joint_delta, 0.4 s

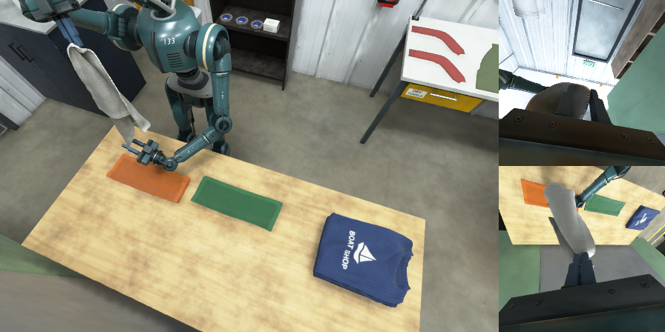R joints 130 21 -67 78 -68 102 -135, 408 -29 1482, 35 37 -86, -47 86 18, 3. L joints 32 14 -49 64 -23 64 63, 471 -58 1032, 1 -91 41, 100 2 0, 28. Torso joints 494. Base. Camera 835 686 1936, -43 -19 -88, -35 93 -3

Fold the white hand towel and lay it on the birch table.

R500500500500500500499498 L495504499513499492500472 B500500500
